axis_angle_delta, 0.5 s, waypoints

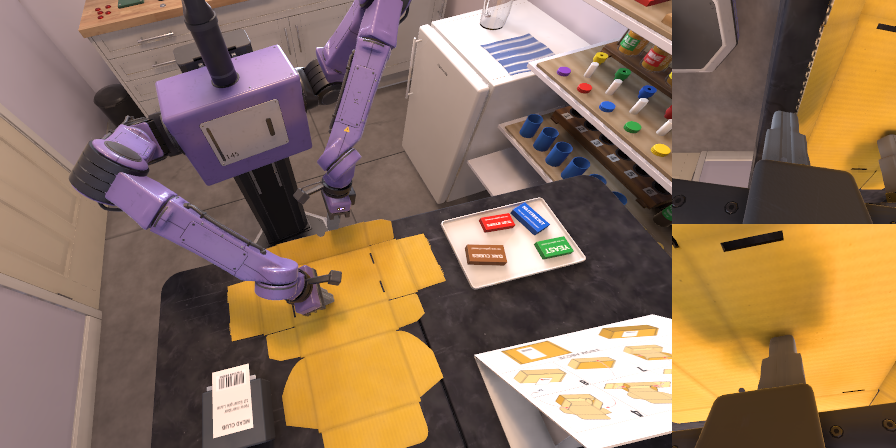R 559 24 19, 7 37 -92, -99 15 -2, 0. L 398 114 68, 11 -20 -97, 98 -15 14, 0. Base. Camera 803 0 760, -50 15 -85, 40 91 -7

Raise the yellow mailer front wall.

right position: -0.4 0.0 -1.2; rotation: -0.10 0.92 0.38 1.2
left position: 7.3 -1.0 -0.1; rotation: -0.99 -0.05 -0.15 10.4
base: 0.0 0.0 0.0
